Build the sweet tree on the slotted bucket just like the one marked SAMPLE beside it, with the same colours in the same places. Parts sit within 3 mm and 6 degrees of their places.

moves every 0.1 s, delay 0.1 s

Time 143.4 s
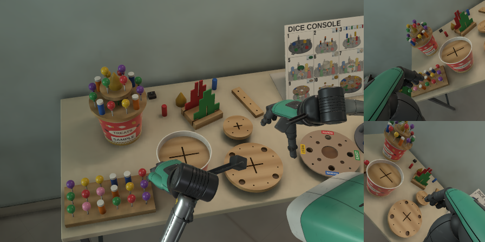C547 R563693422499600500456500590096t515488623i521606624m504606625r487607622l472604602e645686423 L500695380501600500545500410096t515512623i521394624m504394625r487393622l472396602e482712313

hold
B501500501
B505501503
R500500500 L500500500 B511502507
B517504511
B521505514
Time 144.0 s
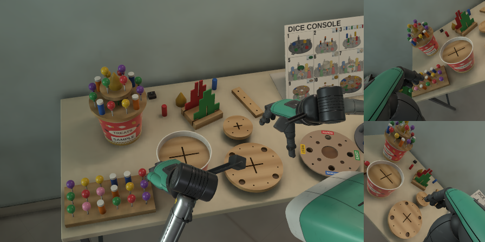C547 R560693423499600500455500589096t515488623i521606624m504606625r487607622l472604602e641686427 L498695380501600500546500411096t515512623i521394624m504394625r487393622l472396602e480712313

B526506517
B530507520
B534508523
B536509524
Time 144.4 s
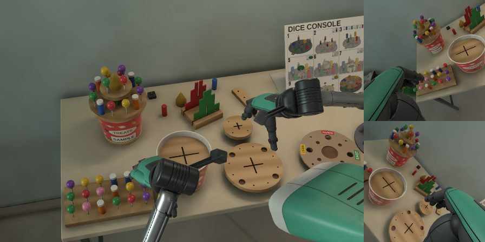C547 R548693429499600500451500587096t515488623i521606624m504606625r487607622l472604602e628686437 L488695383501600500550500413096t515512623i521394624m504394625r487393622l472396602e473712315

L499500500 B539509526
B540510527
B541509528
B541510527
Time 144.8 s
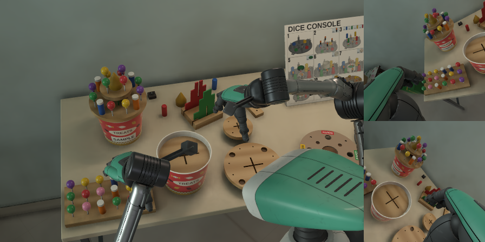C547 R529694436499600500444500583096t515488623i521606624m504606625r487607622l472604602e608686450 L473695386501600500556500417096t515512623i521394624m504394625r487393622l472396602e463712317

B540509526
B538509525
B535508524
B532508521
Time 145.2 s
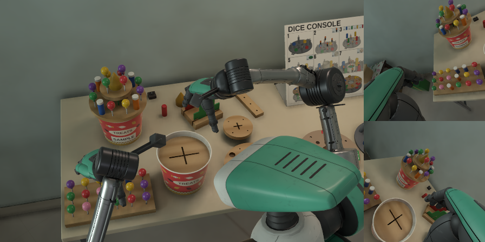C547 R510694442499600500439500579096t515488623i521606624m504606625r487607622l472604602e589686462 L457695388501600500562500422096t515512623i521394624m504394625r487393622l472396602e454712319

B528507518
B524505516
B519504513
B513503509
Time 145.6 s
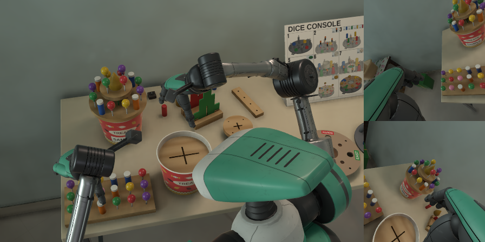C547 R497694445500600500435500576096t515488623i521606624m504606625r487607622l472604602e576686468 L447695389501600500566500425096t515512623i521394624m504394625r487393622l472396602e447712319

B507502505
hold
hold
hold
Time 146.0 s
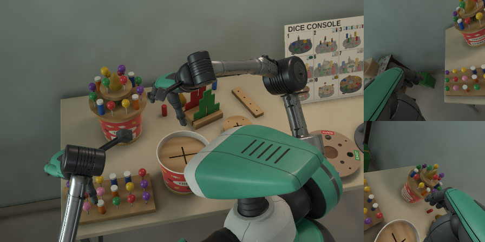C547 R494693446500600500434500575096t515488623i521606624m504606625r487607622l472604602e573686469 L445695388501600500567500426096t515512623i521394624m504394625r487393622l472396602e446712319

hold
hold
R501497499 L501497499
R503489497e498495500 L503489498e502491497
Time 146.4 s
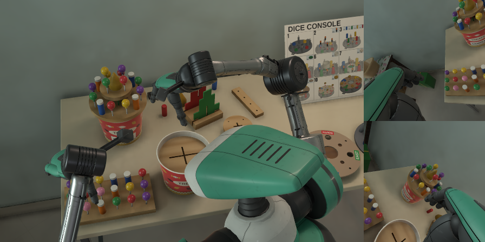C547 R494694446499600500434500575096t515488623i521606624m504606625r487607622l472604602e573686469 L445695388501600500567500426096t515512623i521394624m504394625r487393622l472396602e446712319

R503480496501500501500e497487499 L504480497501500501500e503482496
R503471496e499479497 L503472496e503475496
R502469497e500476495 L502470497e502474501
R501472499e501476495 L501472499500500500500e501475503
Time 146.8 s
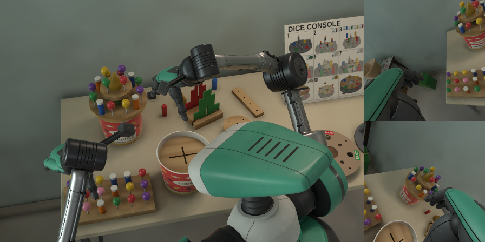C547 R495684444498600501434498575096t515488623i521606624m504606625r487607622l472604602e573679468 L446686387500600501567501426096t515512623i521394624m504394625r487393622l472396602e447703319

R499477501e503477496 L499476501e501477501
R499478502e503477496 L499478502e502478500
R499478501e503478496 L499478502e502478501
R499480501e503479497 L499480501e502480501
